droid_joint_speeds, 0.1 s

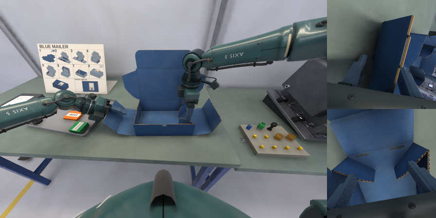R joints 120 22 -123 93 -62 71 -33, 476 -102 83, 0 -1 -100, -100 -1 0, 94. L joints 81 68 -93 103 -54 43 -159, 482 202 37, 25 -74 -63, 1 -65 76, 53. Torso joints 249. Base. Head 0 41. Camera 111 0 405, 75 0 -66, 0 -100 0

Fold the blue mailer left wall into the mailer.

[0.00, 0.00, 0.00, 0.00, 0.00, 0.00, 0.00, 0.14, 0.14, -0.10, 0.01, 0.10, -0.16, 0.00, 0.34, 0.52, 0.000, 0.000, 0.000, 0.00, 0.00, 0.00]
